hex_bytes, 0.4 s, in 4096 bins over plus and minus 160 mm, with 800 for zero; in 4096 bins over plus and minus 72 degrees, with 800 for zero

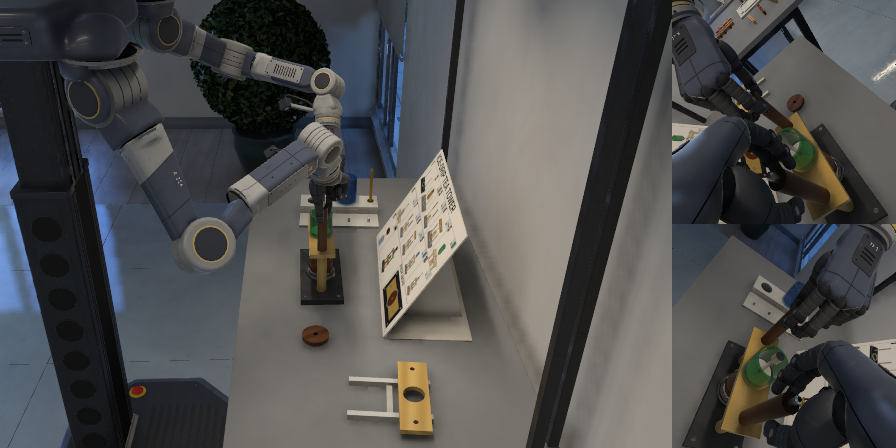R -17 717 1281, 0 100 -2, 16 2 99, 25, tips 15 27 124, 24 67 125, 6 67 125, -10 42 59, -22 40 54. L -23 719 1425, 0 100 1, -2 -1 100, 27, tips 15 -26 124, 24 -68 125, 6 -68 125, -10 -41 62, -21 -39 57. Base. Camera 939, 1 50 87, 100 -2 0

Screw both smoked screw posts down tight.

7F07FA8097FF7FA33DBA18008008007F380C8008008008008017E28358027FD82C8107F7807803805360B7B8008008008008008008008008008017FE81F7FB803817800800800
